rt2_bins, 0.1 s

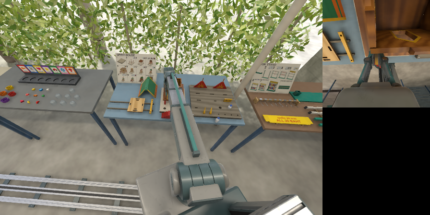R 726 -172 121, 0 -1 -100, -41 -91 1, 7. Base. Camera 25 144 909, 58 -21 -79, -34 -94 0

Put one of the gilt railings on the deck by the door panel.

0 128 128 126 128 128 128 254 128 128 128
